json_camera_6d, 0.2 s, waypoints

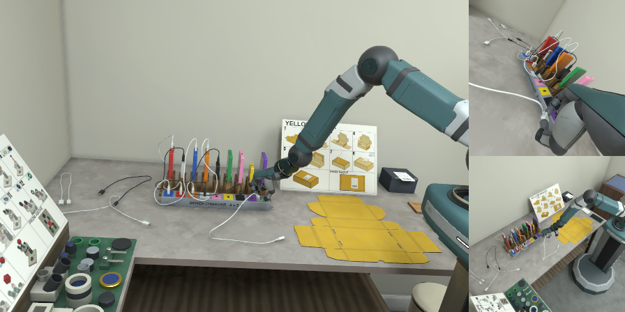R 85 148 1351, -17 92 35, -63 -38 68, 4, tips 18 33 107, 18 59 108, 7 45 63. Base. Camera 707, 10 -93 -37
{"arm": {"position": [0.085, 0.148, 1.351], "rotation": [-0.757, 0.102, -0.646, -0.631, -0.375, 0.679], "gripper": 0.004, "thumb": [0.018, 0.033, 0.107], "index": [0.018, 0.059, 0.108], "middle": [0.007, 0.045, 0.063]}, "base": [0.000, 0.000, 0.000]}

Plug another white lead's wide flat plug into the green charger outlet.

{"arm": {"position": [0.093, 0.159, 1.375], "rotation": [-0.816, -0.021, -0.578, -0.519, -0.415, 0.748], "gripper": 0.000, "thumb": [0.021, 0.059, 0.089], "index": [0.024, 0.034, 0.086], "middle": [0.007, 0.045, 0.063]}, "base": [0.000, 0.000, 0.000]}
